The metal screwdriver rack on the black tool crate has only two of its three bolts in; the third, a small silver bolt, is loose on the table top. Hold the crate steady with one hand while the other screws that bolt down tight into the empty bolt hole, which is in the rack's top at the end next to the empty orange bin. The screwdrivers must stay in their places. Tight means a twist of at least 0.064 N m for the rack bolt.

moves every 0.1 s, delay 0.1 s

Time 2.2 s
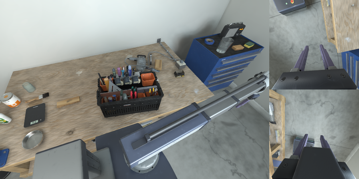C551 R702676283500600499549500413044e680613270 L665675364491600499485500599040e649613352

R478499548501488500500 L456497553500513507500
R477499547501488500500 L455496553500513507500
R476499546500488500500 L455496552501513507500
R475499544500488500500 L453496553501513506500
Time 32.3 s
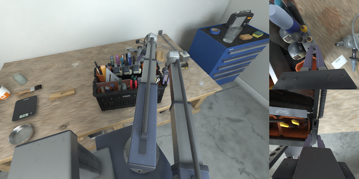C552 R556677406501600500599500516021e553613381 L504671467460591512528500596009e526613436

L502498499500531499500
L502498499500531499500
L502498499499531500500
L502498499499532500500
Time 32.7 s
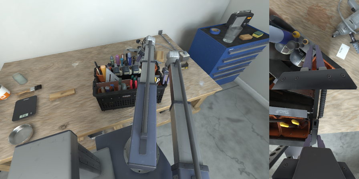C552 R556677406501600500599500516021e553613381 L504671468468591527564500577009e522613426

L502498498499532500500
L502498498500530499506
L502498498500520499500
L501498497
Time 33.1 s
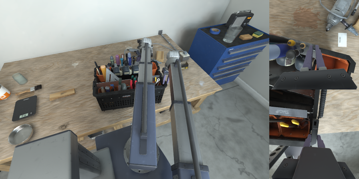C552 R556677406501600500599500516021e553613381 L505671468481591537589500545009e516613420

hold
L501498497499500500500
hold
L500497499500497500500
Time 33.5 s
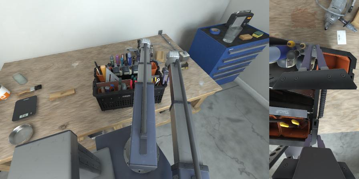C552 R559677404501600500599500517021e556614379 L508672466483591537591500542015e517614417

L499497499500480500500
L499498498500462500500
L499498498500450500500
L498497497500447500500
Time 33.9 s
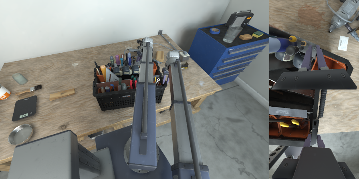C552 R559677404501600500599500517021e556614379 L507672466472591530574500568015e521614420

L498497496500447500500
L499497496500447500500
L500497496500447500500
L500497496500446500500
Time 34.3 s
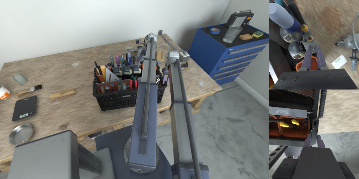C552 R559677404501600500599500517021e556614379 L507672464460591506513500599015e528614433

L500497496500447500500
L501497496500447500500
L502497497500447500500
L502497497500450500500
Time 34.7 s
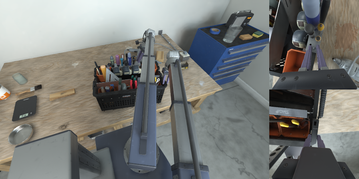C552 R556677406501600500599500516021e553613381 L504671466465591479447500585015e524613452

L501497498500466500500
L501497498500485500500
hold
hold
